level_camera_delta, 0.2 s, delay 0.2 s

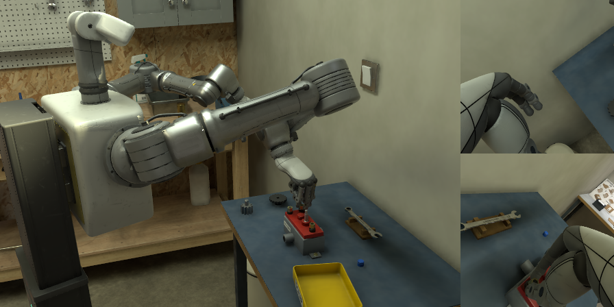R 180 609 1117, 0 100 0, 62 0 -78, 0, tips 17 39 134, 18 61 136, 7 49 67, -11 47 60. L 68 510 1416, 0 100 0, -96 0 -26, 67, tips 12 -9 134, 26 -92 136, 6 -93 136, -11 -44 71. Base. Camera 692, -1 37 93, 100 4 0

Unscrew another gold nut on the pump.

R500500501500402499500t503526489i505473487m500500500r500500500 L500500500500500500499t500500500i500500500m500500500r500500500 B500500500
